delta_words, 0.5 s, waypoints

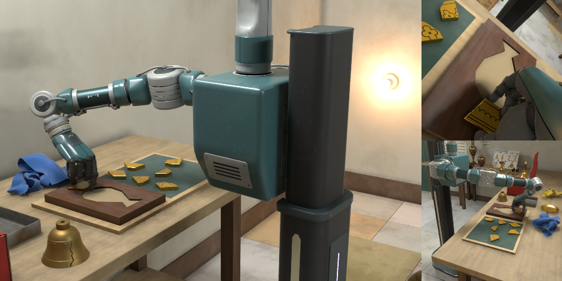R -340 524 1367, -4 100 3, 83 5 -56, 30, tips 15 16 124, 15 77 125, 6 44 72, -10 41 63, -22 40 57. Base. Camera 571, 0 29 96, 100 1 0

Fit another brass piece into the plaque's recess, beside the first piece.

R right 8 up 20 away 2 cw 2 open 1t499500500m500500501r500500503l500500502
